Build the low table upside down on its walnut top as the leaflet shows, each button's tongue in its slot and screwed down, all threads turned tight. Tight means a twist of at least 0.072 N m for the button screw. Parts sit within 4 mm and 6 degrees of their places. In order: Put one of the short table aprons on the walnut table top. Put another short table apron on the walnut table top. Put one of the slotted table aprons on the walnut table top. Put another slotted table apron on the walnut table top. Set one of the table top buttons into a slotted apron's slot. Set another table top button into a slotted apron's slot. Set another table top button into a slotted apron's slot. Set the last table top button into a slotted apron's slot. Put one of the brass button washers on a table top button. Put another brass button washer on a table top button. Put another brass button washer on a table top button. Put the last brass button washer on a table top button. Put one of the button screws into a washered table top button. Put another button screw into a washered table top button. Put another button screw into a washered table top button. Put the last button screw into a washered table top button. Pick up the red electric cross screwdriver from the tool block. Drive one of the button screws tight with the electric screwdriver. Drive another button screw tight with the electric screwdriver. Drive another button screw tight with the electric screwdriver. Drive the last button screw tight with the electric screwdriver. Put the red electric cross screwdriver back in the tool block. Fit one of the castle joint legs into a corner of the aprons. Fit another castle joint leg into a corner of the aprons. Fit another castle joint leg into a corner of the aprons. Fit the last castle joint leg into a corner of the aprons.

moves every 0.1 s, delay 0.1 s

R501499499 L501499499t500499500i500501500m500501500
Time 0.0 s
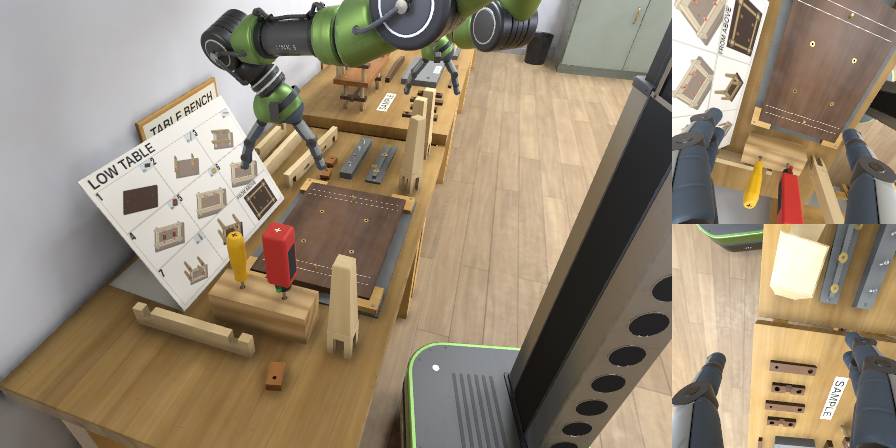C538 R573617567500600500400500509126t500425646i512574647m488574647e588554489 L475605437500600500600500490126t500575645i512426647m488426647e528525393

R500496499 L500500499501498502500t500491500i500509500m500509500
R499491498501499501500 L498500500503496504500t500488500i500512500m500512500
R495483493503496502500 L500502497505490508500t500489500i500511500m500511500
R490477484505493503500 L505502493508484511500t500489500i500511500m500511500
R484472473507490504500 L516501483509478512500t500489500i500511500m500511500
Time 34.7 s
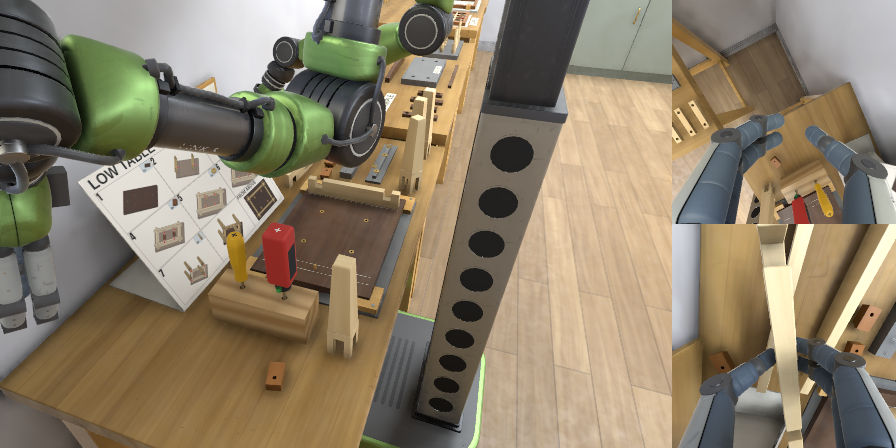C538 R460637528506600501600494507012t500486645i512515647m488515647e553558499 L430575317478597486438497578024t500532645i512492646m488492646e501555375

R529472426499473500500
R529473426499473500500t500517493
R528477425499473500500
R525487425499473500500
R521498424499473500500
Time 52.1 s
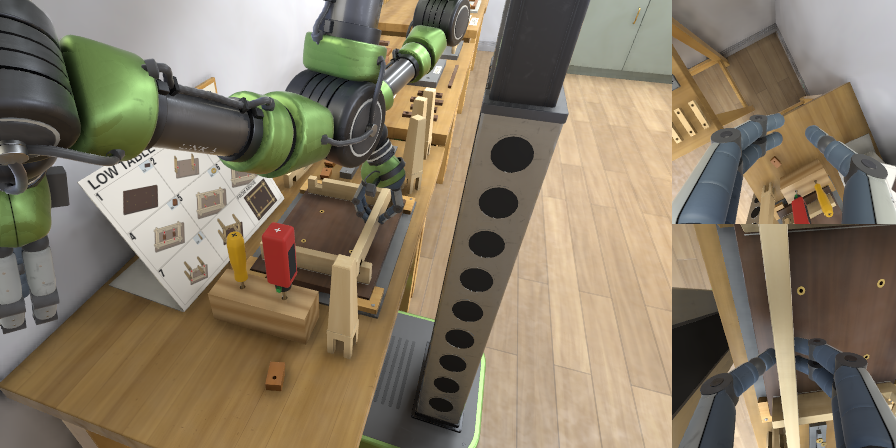C538 R523642441492600503405492531013t500486645i512515646m488515646e560557510 L430575317478597486438497578024t500532645i512492646m488492646e501555375

hold
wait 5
R501499500501500500500
hold
R500500500501499501500
R501503501
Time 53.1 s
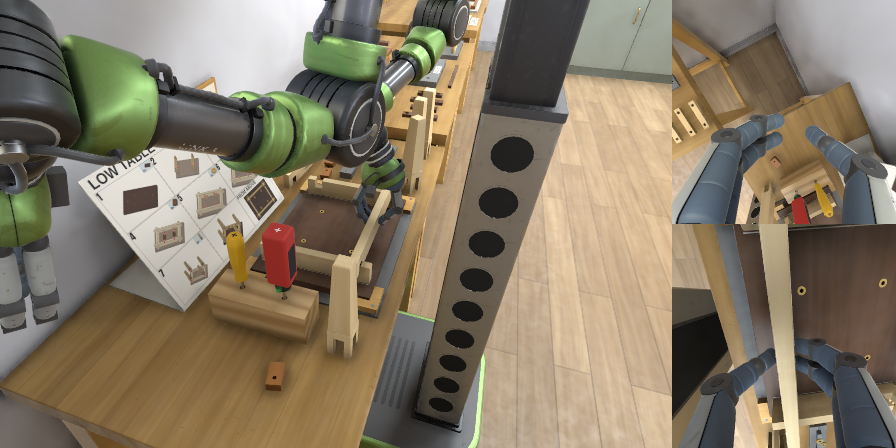C538 R523643441492600503405492531013t500486645i512515646m488515646e560557510 L430575317478597486438497578024t500532645i512492646m488492646e501555375

R501505501
R501506501
R501506500
R501506500
R501506500
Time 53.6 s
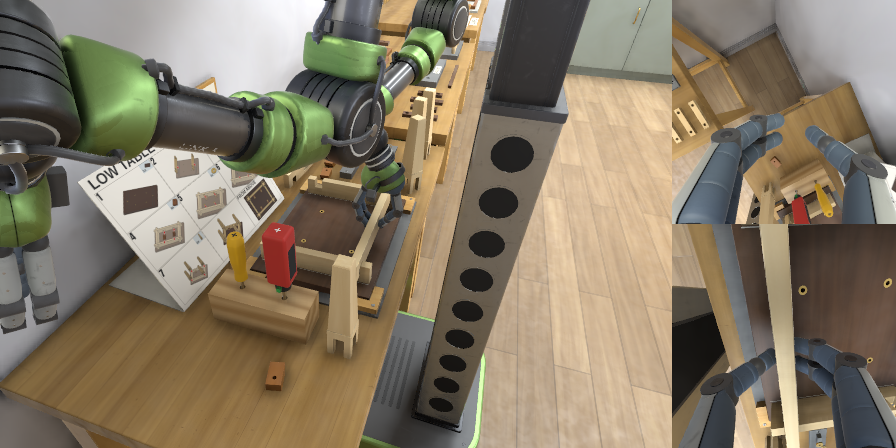C538 R523645441491600504405491531013t500486645i512515646m488515646e559557510 L430575317478597486438497578024t500532645i512492646m488492646e501555375

R500506500
R500506501
R501506501
R501506501
R501506501
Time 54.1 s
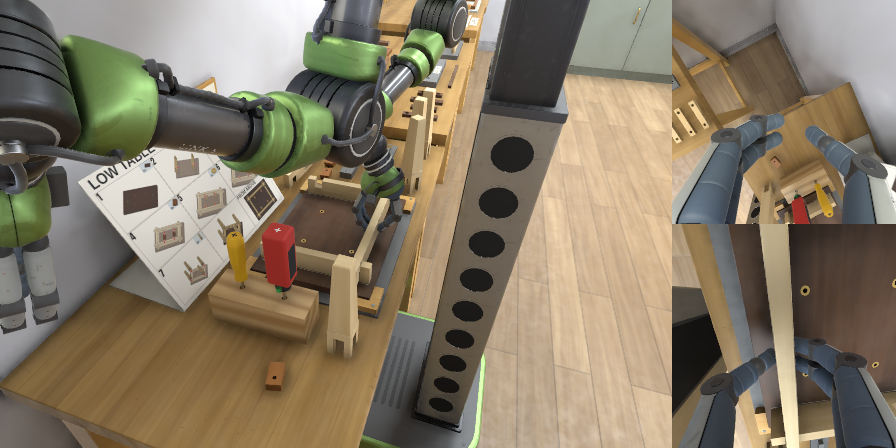C538 R523648441491600504405491531013t500486645i512515646m488515646e559557509 L430575317478597486438497578024t500532645i512492646m488492646e501555375

R501505501
hold
hold
R501499501
Rt500516493i500485494m500484493
hold
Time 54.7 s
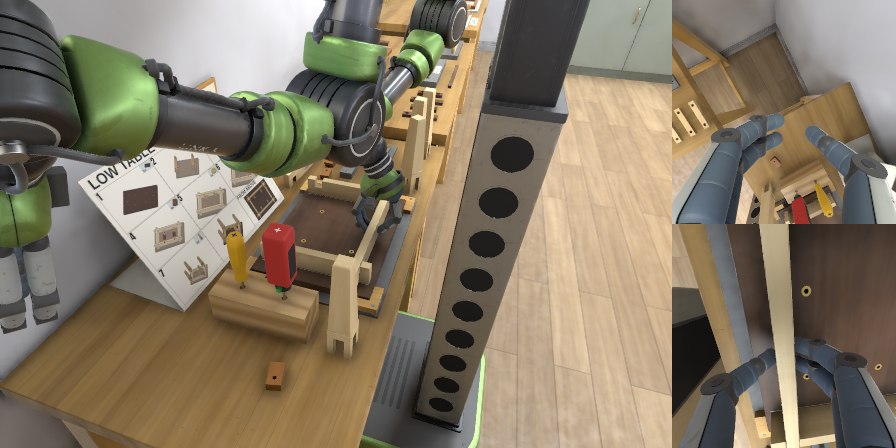C538 R523649441491600504405491531012t500486645i512515646m488515646e558558508 L430575317478597486438497578024t500532645i512492646m488492646e501555375

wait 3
R501500501t500512495i500489495m500488495
Rt500504499i500496499m500496499
Rt500499500i500501500m500501500
Rt500498500i500502500m500502500
Rt500497500i500503500m500503500
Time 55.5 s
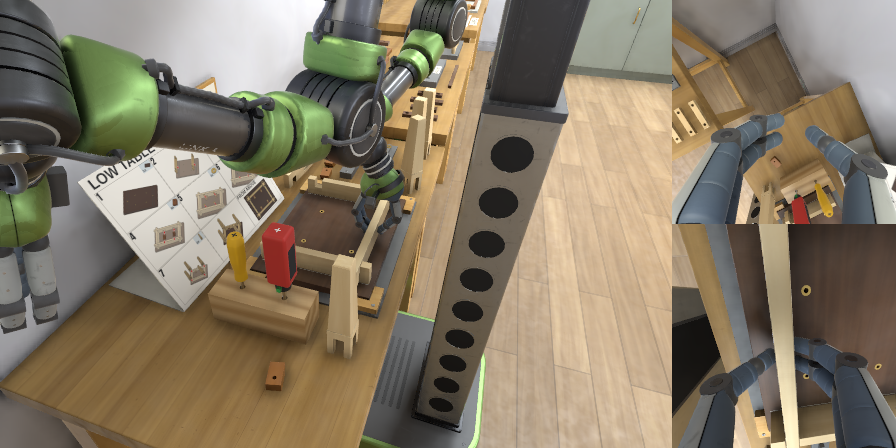C538 R523649441491600504405491531015t500484645i512516646m488516647e558558508 L430575317478597486438497578024t500532645i512492646m488492646e501555375

Rt500496500i500504500m500504500
Rt500492500i500507500m500507500
hold
hold
hold
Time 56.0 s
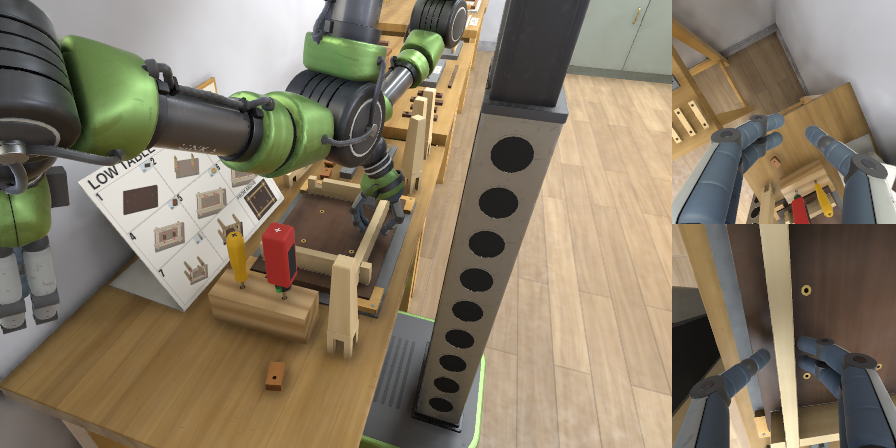C538 R523649441491600504405491531031t500476645i512523646m488523647e558558508 L430575317478597486438497578024t500532645i512492646m488492646e501555375

Rm500501500
R501497500
R501493500
R501483501
R501475501
R501472501
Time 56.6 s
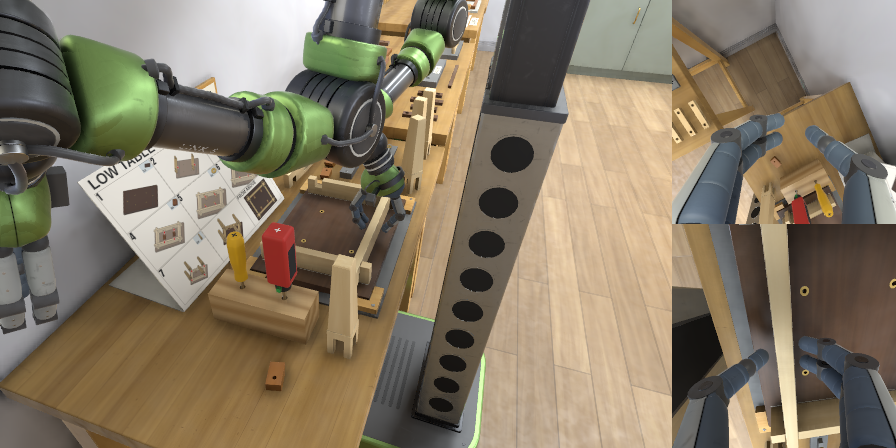C538 R523646441491600504405491531033t500475645i512524646m488524647e559557509 L430575317478597486438497578024t500532645i512492646m488492646e501555375

R501475500
R501484501
R501492501
hold
hold
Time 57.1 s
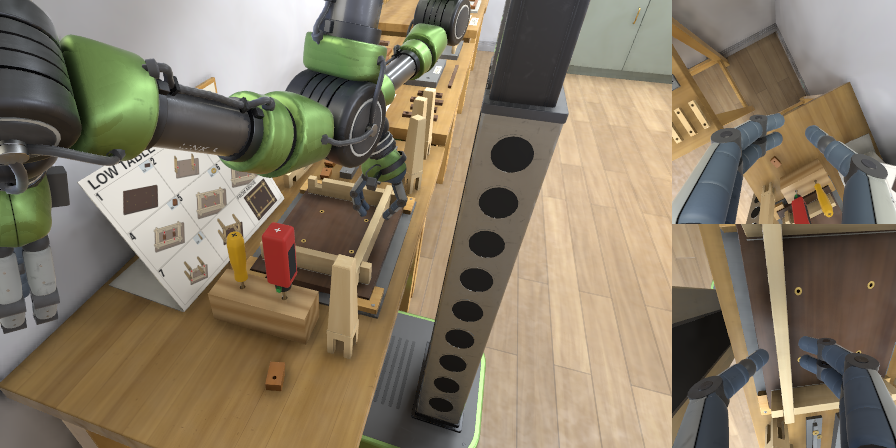C538 R523638441491600504405491531033t500475645i512524646m488524647e561557511 L430575317478597486438497578024t500532645i512492646m488492646e501555375

hold
R500498504501496499500t500502500i500499500m500498500
R499496510502489498500t500505499i500497500m500496499
R497494520503479498500t500502500i500499500m500499500
R496493528503470498500t500499500m500501500
R493494535501463501500
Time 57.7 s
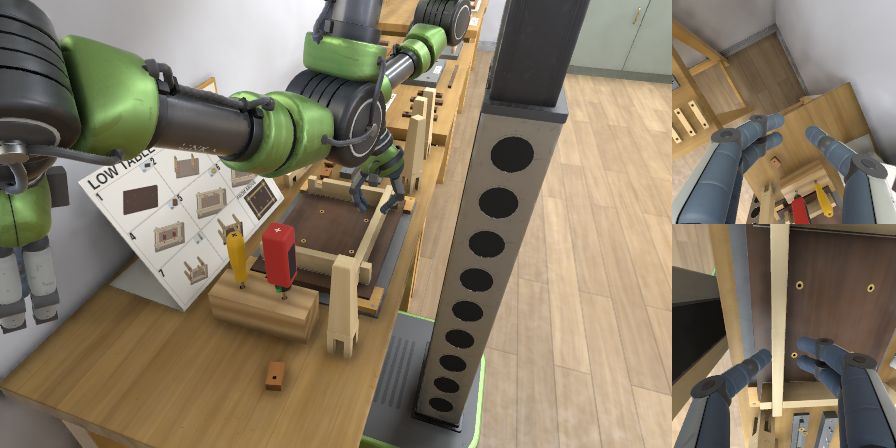C538 R522637445493600505402492516028t500478645i512523646m488522646e561557511 L430575317478597486438497578024t500532645i512492646m488492646e501555375

R490495538499460504500
R489497540498459507500
R488499541498458508500
R489500542501457508500
R488500544504457506500
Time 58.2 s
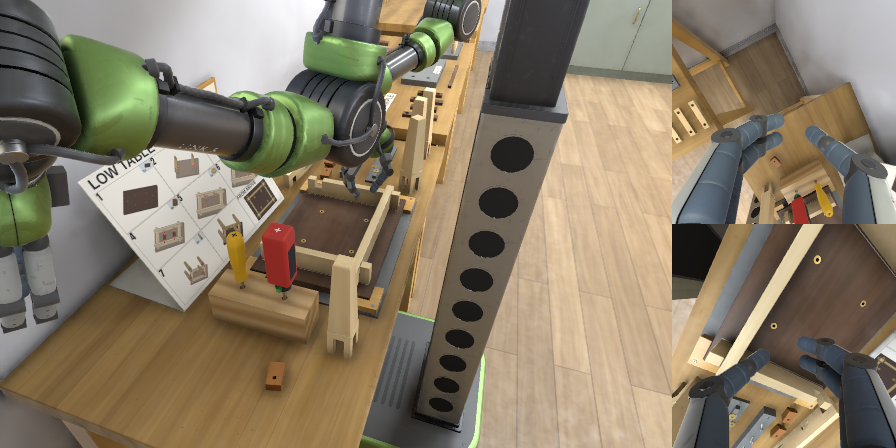C538 R517635461485599496410485459031t500476645i512523646m488524646e567556515 L430574317478597486438497578024t500532645i512492646m488492646e501555375

R487501547508457502500
R485501549511458498500
R486501553514459493500
R489500556516461489500
R493499560517463485500
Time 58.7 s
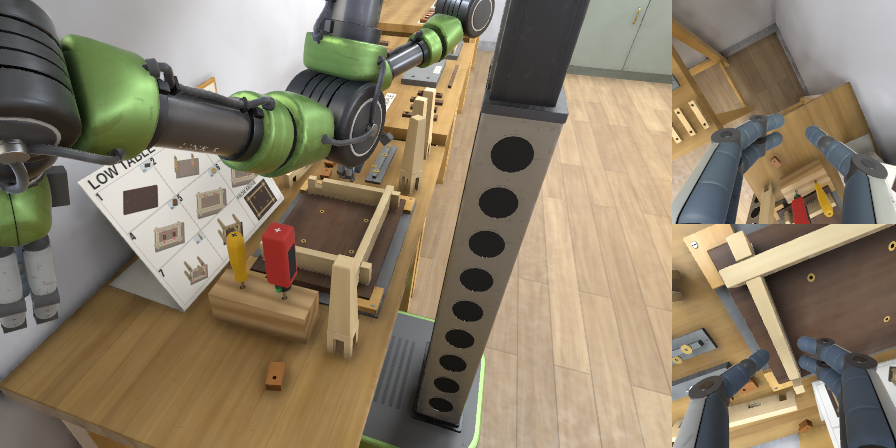C538 R511636481490599499451494413031t500476645i512523646m488524646e574554517 L430574317478597486438497578024t500532645i512492646m488492646e501555375

R494498562517464482500
R490500560513463482500
R483502556509461483500
R476505552505459485500
R471506548502458487500
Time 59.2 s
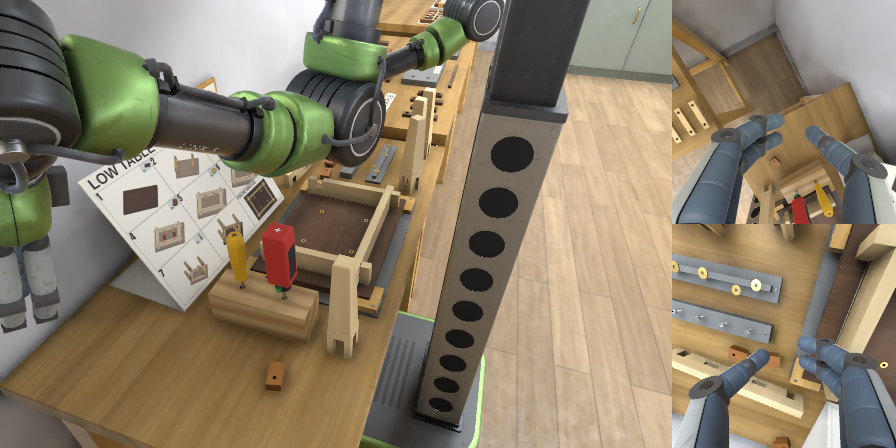C538 R507636506510598517505516401031t500476645i512523646m488524646e577554510 L430574317478597486438497578024t500532645i512492646m488492646e501555375

R468507546500457488500
R466508545498457488500
R466508545498457488500
R466509545497458487500
R467509543497460488500
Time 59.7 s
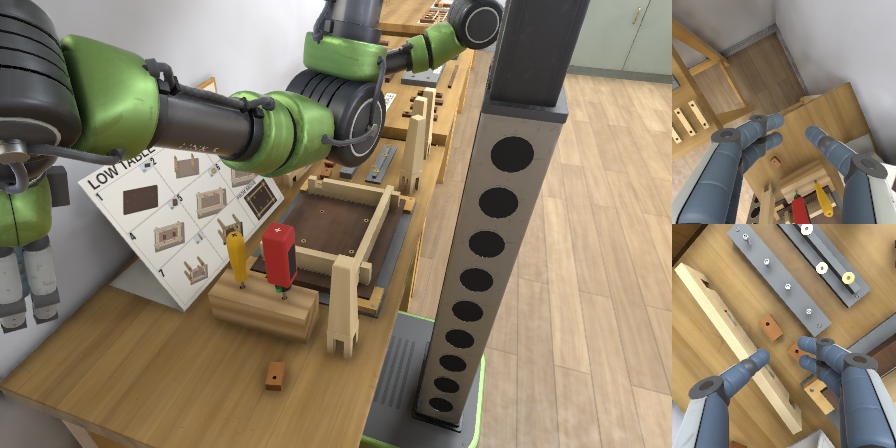C538 R494639525518596523563507423031t500476645i512523646m488524646e576555500 L430574317478597486438497578024t500532645i512492646m488492646e501555375

R470510540497464489500
R477510530498473493500
R485509521499483496500
R493506511499491498500
hold
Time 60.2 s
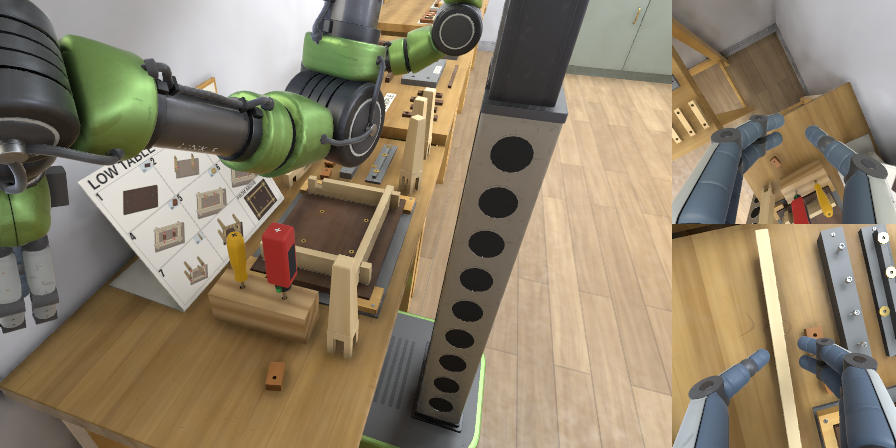C538 R484643539521594528589493455031t500476645i512523646m488524646e566557495 L430575317478597486438497578024t500532645i512492646m488492646e501555375

R500501501
hold
R501500500
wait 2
R501505500
R502512499
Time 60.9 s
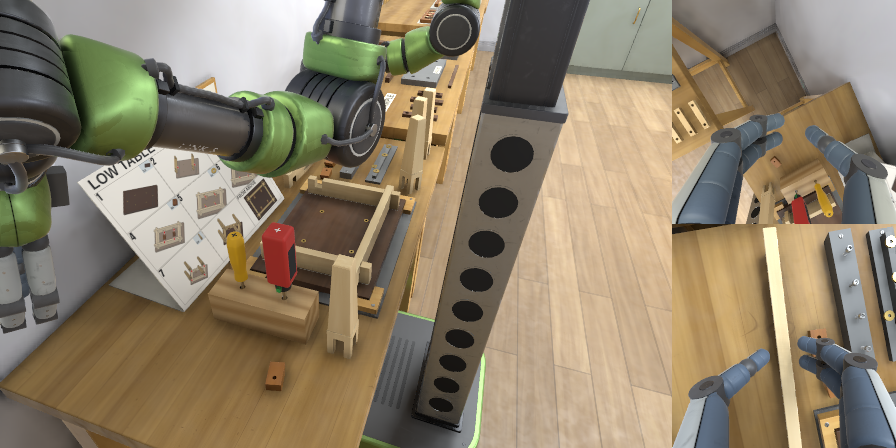C538 R484644539521594528590493457031t500476645i512523646m488524646e565557495 L430575317478597486438497578024t500532645i512492646m488492646e501555375

R501520499
R501525499
R501525500
R502523500
R501517500500499501500
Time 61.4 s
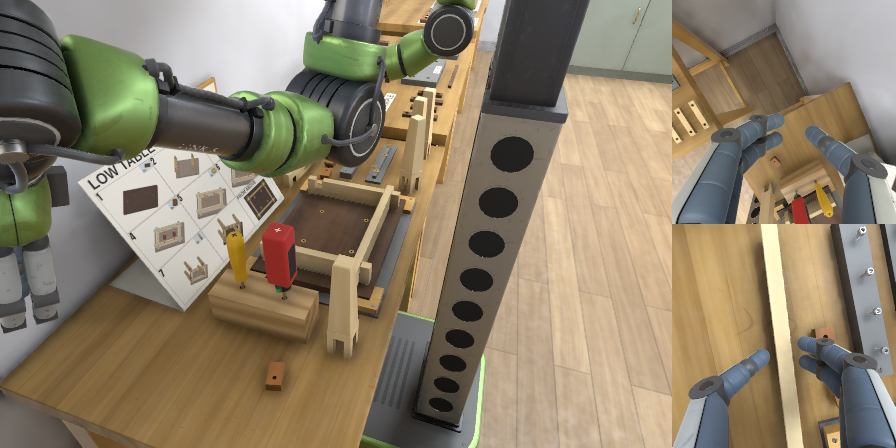C538 R484652539521594528590493457031t500476645i512523646m488524646e562558496 L430574317478597486438497578024t500532645i512492646m488492646e501555375

R501511500
hold
hold
hold
Rt500503500i500497500m500496500
Rt500504500i500496500
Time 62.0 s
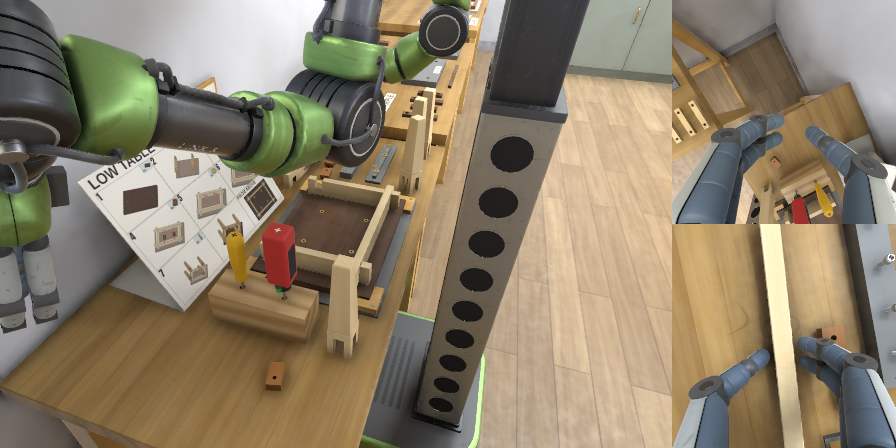C538 R484656539520594528590493458031t500476645i512523646m488524646e560558497 L430574317478597486438497578024t500532645i512492646m488492646e501555375

Rt500504500m500496500
Rt500504500i500496500m500496500
Rt500504500i500496500m500496500
Rt500504500i500496500m500496500
Rt500504500i500496500m500495500
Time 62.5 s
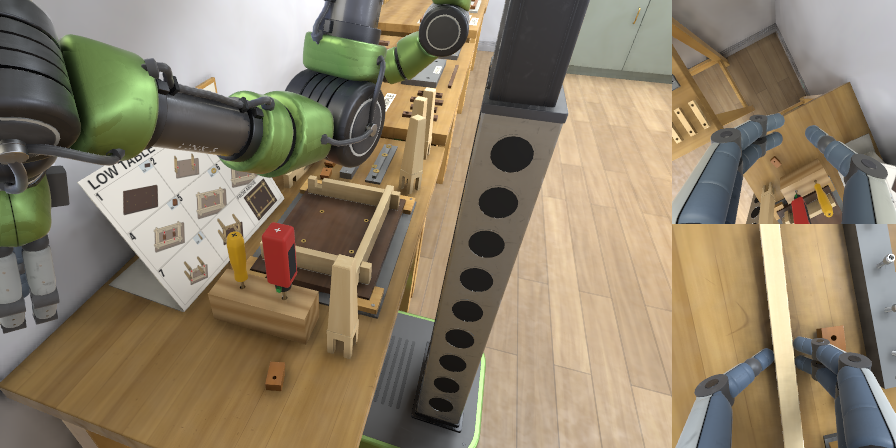C538 R484656539520594528590493458019t500481645i512518646m488518646e560558497 L430575317478597486438497578024t500532645i512492646m488492646e501555375

Rt500499500i500496500
Rt500501500i500500501m500499500
Rt500508497i500495498m500495498
Rt500516494i500491496m500490496
Rt500519491i500486494m500486494
hold
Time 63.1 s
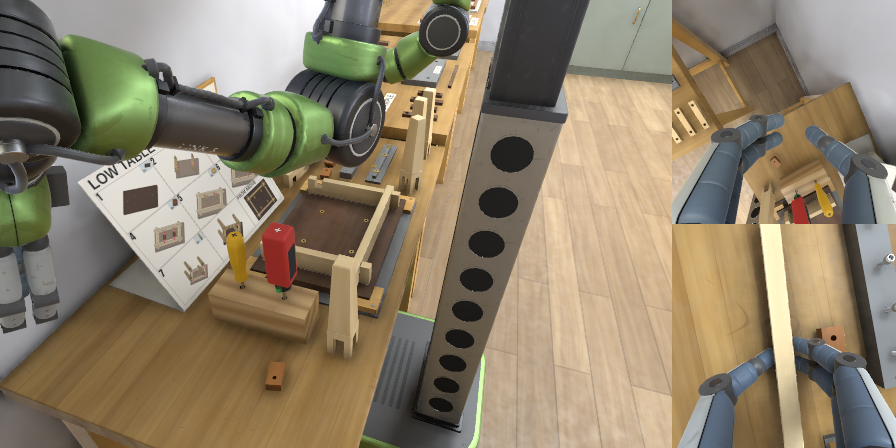C538 R484656539520594528590493458013t500485645i512515646m488515646e560558497 L430575317478597486438497578024t500532645i512492646m488492646e501555375

R501498501i500486494m500485494
R501495500t500517493
R501490500i500485494
R500484497
R500475487
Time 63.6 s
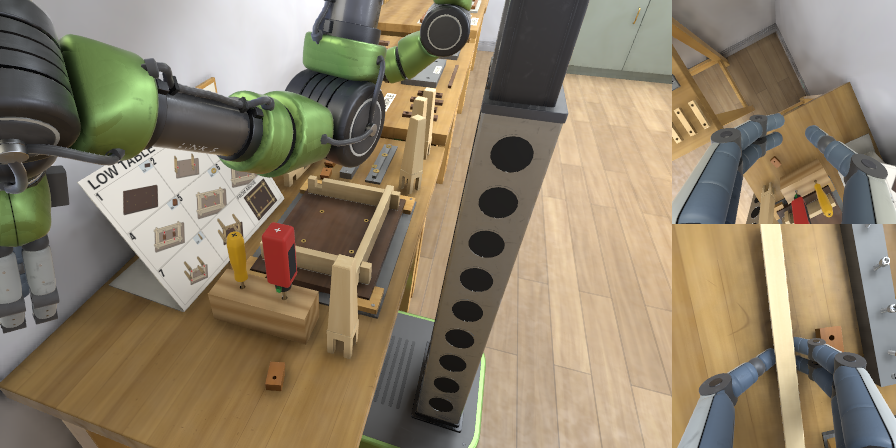C538 R484655539520594528590493458012t500485644i512515646m488515646e560558497 L430575317478597486438497578024t500532645i512492646m488492646e501555375

R499467473
R499465455500499500500
R499466440
R499468430500498499500
R498470425
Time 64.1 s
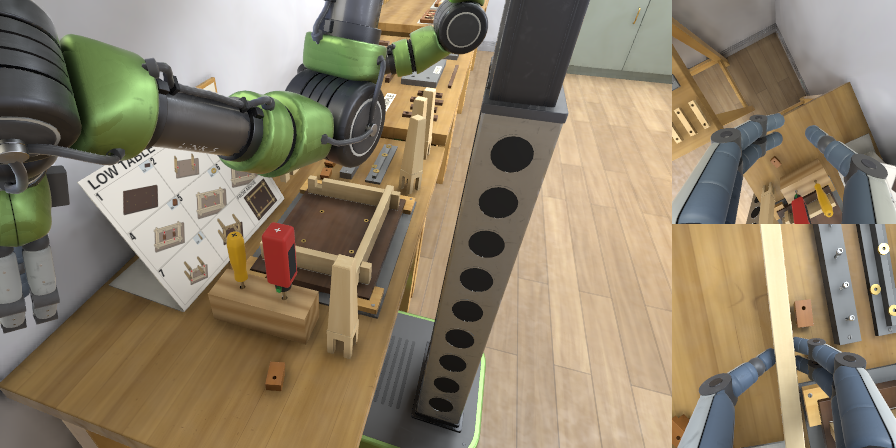C538 R483642523520594529591494458012t500485644i512515646m488515646e568557498 L430574317478597486438497578024t500532645i512492646m488492646e501555375

R498475422
R498482421500499500500
R498490419
R497496418
R497500417499499499500
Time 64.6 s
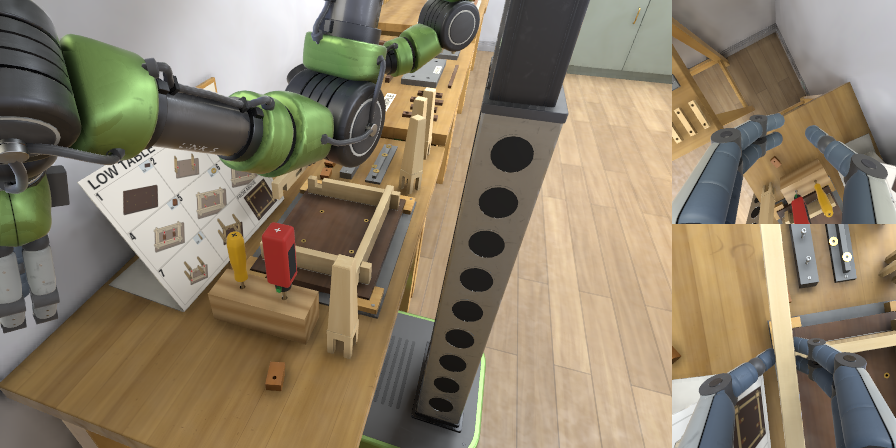C538 R482633490519593530592494460012t500485644i512515646m488515646e563557504 L430574317478597486438497578024t500532645i512492646m488492646e500555375

R497502418
R497505426499497499500
R497508437499497500500
R498510457499497500500
R499510476499498500500
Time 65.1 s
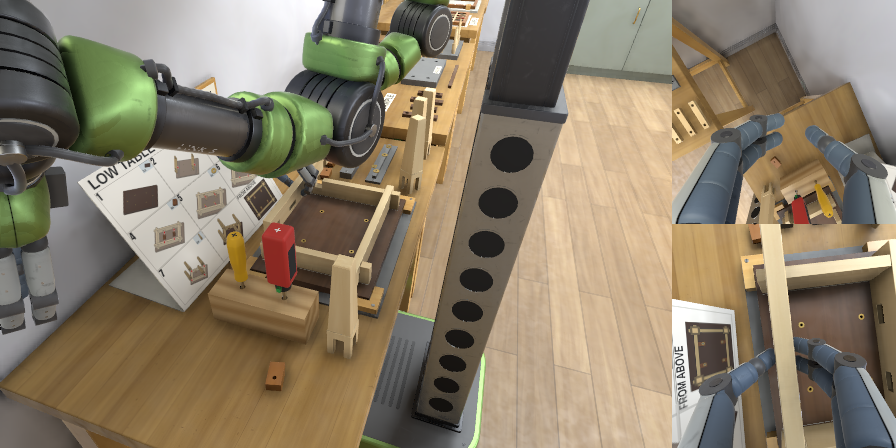C538 R480635459518593531593494463012t500485644i512515646m488515646e547558494 L430575317478597486438497578024t500532645i512492646m488492646e500555375

R500507491
hold
hold
hold
hold
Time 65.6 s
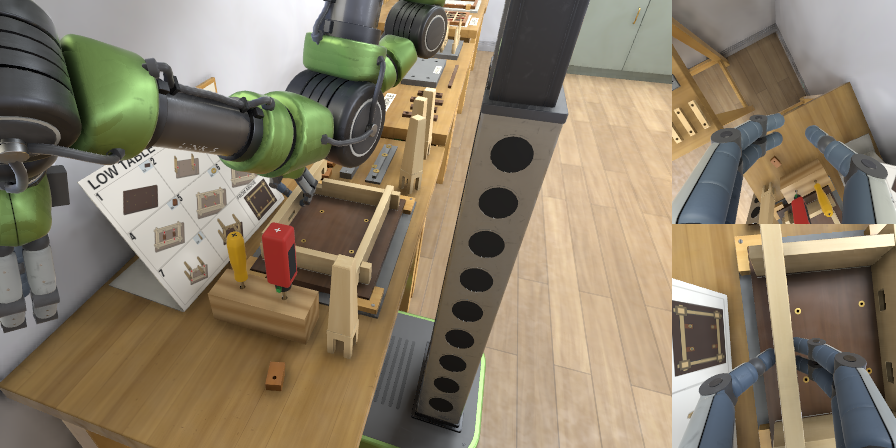C538 R479638455518594530593493465012t500485644i512515646m488515646e543557490 L430574317478597486438497578024t500532645i512492646m488492646e501555375

R501499500
hold
Rt500516494
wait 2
R501500500499500499500
R501501500499499499500
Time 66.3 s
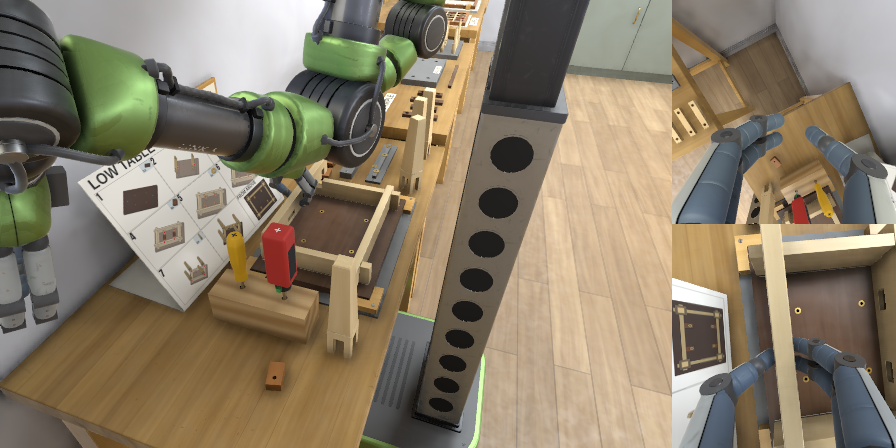C538 R479638455518594530593493465013t500485645i512515646m488514646e543557490 L430574317478597486438497578024t500532645i512492646m488492646e501555375

R501503500
R501504500
R501507500
R501509500
R501511501
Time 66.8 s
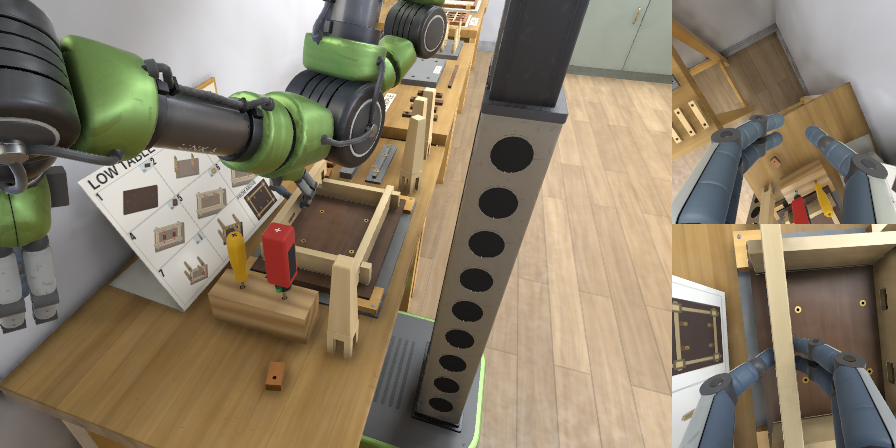C538 R479640455519594529594492465013t500485645i512515646m488514646e543557490 L430575317478597486438497578024t500532645i512492646m488492646e501555375

R501511501
R501508501
R501505500
hold
hold
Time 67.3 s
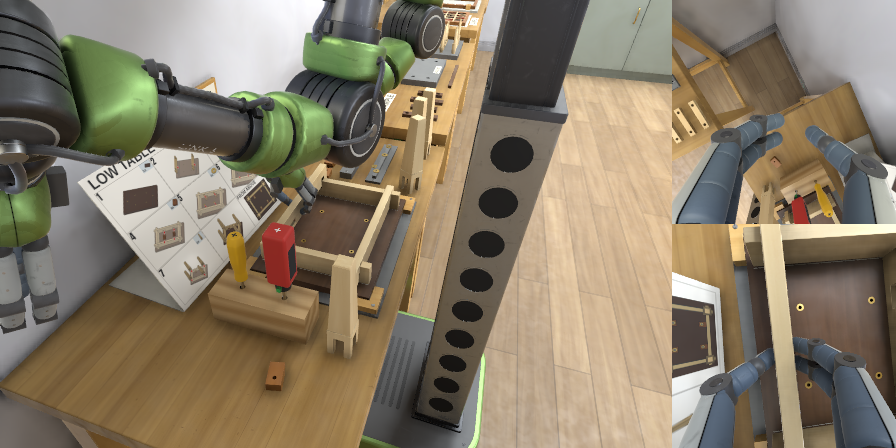C538 R479644455519594529594492466013t500485645i512515646m488514646e542557489 L430575317478597486438497578024t500532645i512492646m488492646e501555375

hold
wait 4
R501499501500500501500
R501499500500500502500
R502500500
R502503500
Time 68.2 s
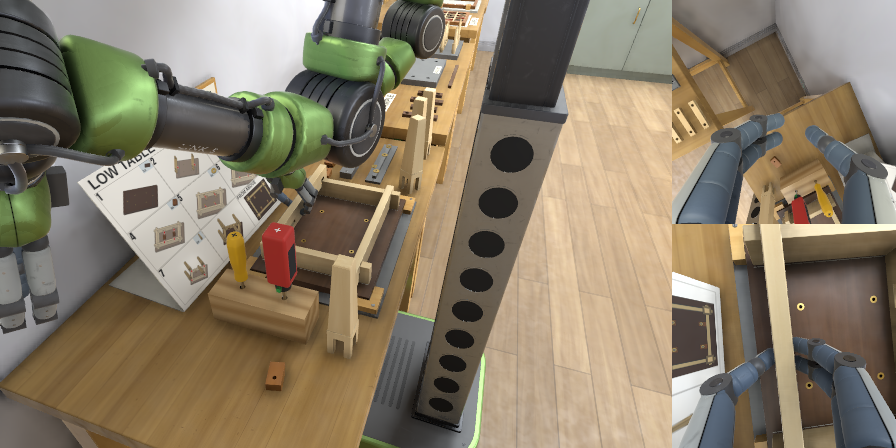C538 R479644455518594529594493466013t500485645i512515646m488514646e542557489 L430575317478597486438497578024t500532645i512492646m488492646e501555375

R501505501500500501500
R501506500
R501506500
R501506500
R501506501
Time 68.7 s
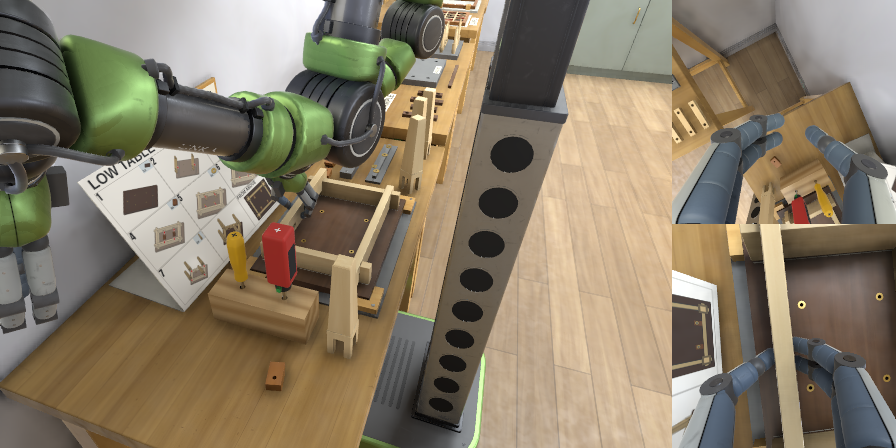C538 R480647454517594530594494466013t500485645i512515646m488514646e541557489 L430575317478597486438497578024t500532645i512492646m488492646e501555375

R501506501
R501506501
R501505501
R501506501
R501506500
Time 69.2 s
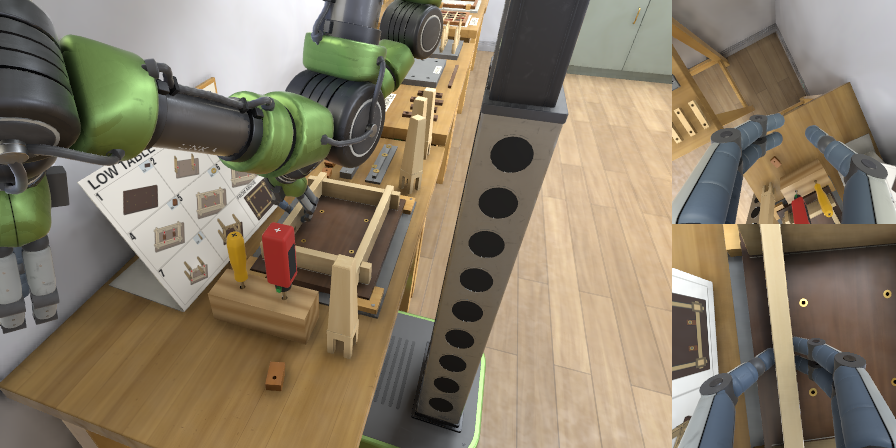C538 R480650455517594530594494466013t500485645i512515646m488514646e540557487 L430575317478597486438497578024t500532645i512492646m488492646e501555375

R501505500
hold
R501499501
hold
hold
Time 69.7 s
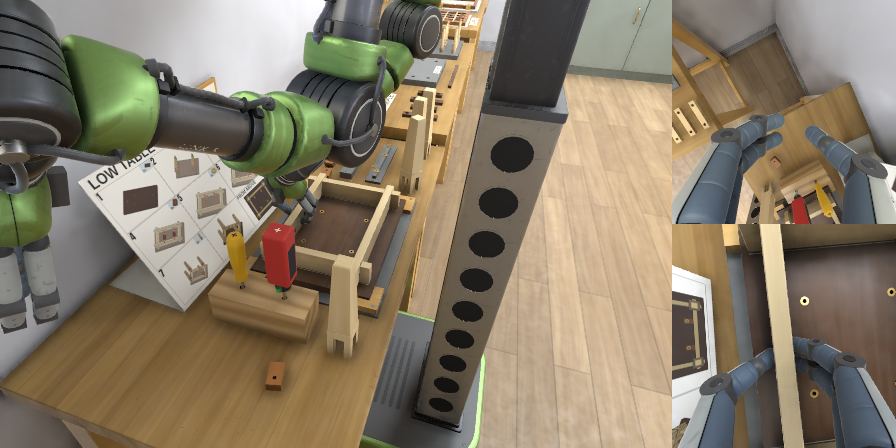C538 R479650454517594530594494466012t500485645i512514646m488514646e540557487 L430575317478597486438497578024t500532645i512492646m488492646e501555375

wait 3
Rt500511496i500490496m500490496
Rt500503499i500498499m500498499
Rt500499500i500501500m500501500
Rt500498500i500502500m500502500
Rt500497500i500503500m500503500
Rt500495500i500505500m500505500
Rt500492500i500507500m500507500
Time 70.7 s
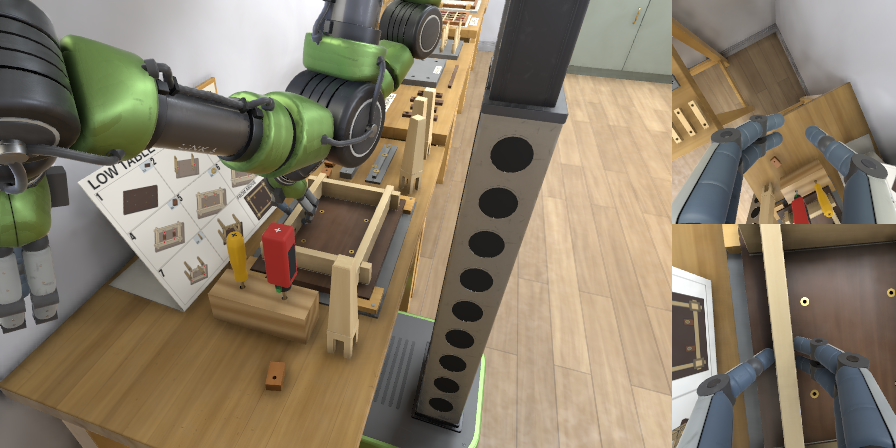C538 R479650455517594530594494466019t500482645i512518646m488518647e540557487 L430575317478597486438497578024t500532645i512492646m488492646e501555375

hold
hold
hold
R501499500
R501496500
R501491500
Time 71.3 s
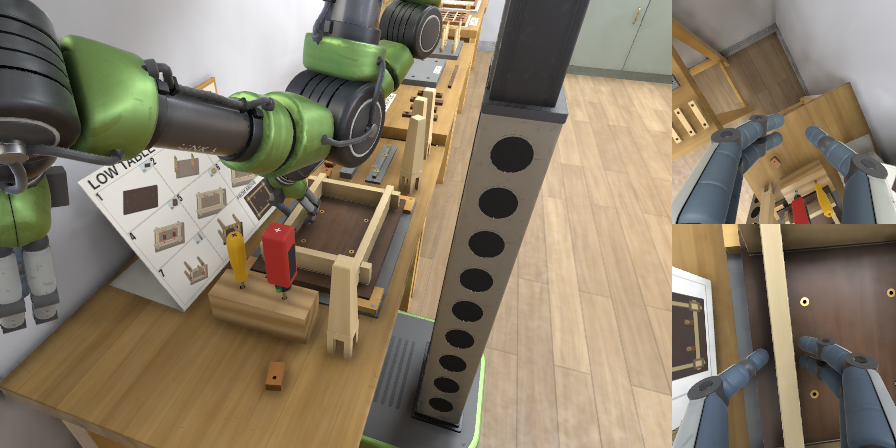C538 R479650455517594530594494466033t500474645i512524646m488524647e540557487 L430575317478597486438497578024t500532645i512492646m488492646e501555375

R502482501
R501474501
R501472501
R501476501
R501485500
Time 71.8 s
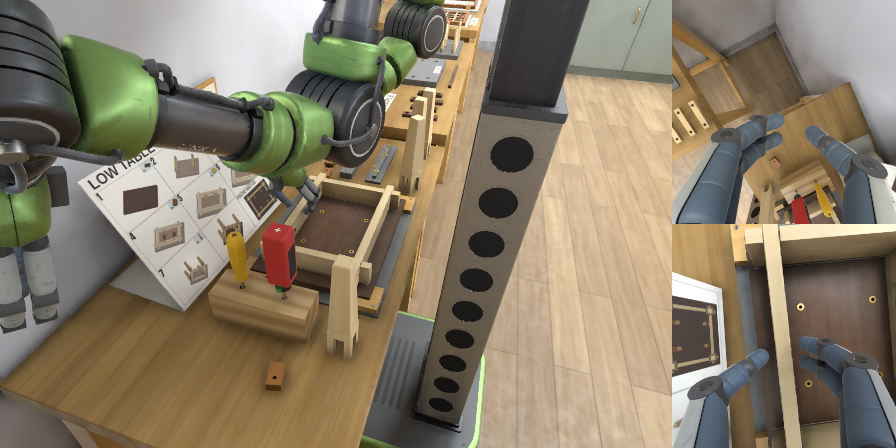C538 R479642455517594529594494466033t500474645i512524646m488524647e543557490 L430574317478597486438497578024t500532645i512492646m488492646e501555375

hold
hold
R501499500
hold
hold
R501499502501505502500t500495500i500506500m500506500
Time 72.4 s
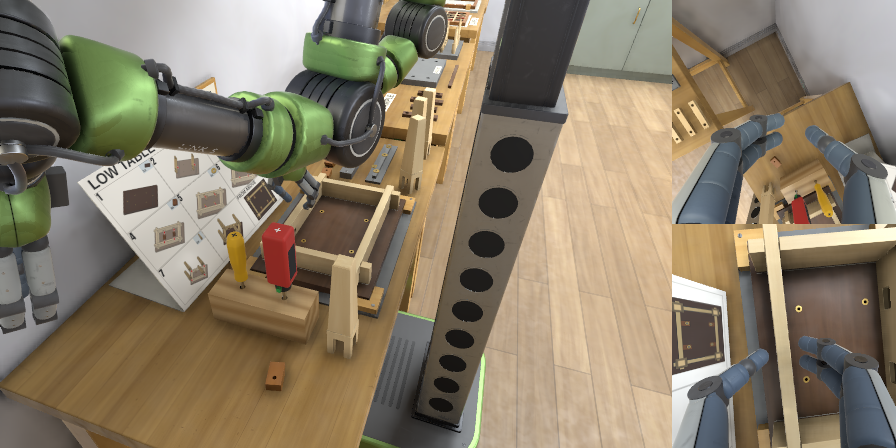C538 R479639454517594530594494466033t500474645i512524646m488524647e544557491 L430575317478597486438497578024t500532645i512492646m488492646e501555375

R501498504502510504500
R501496507503520507500
R502495510504528510500t500498500
R502494512504535513500
R502493513505538514500
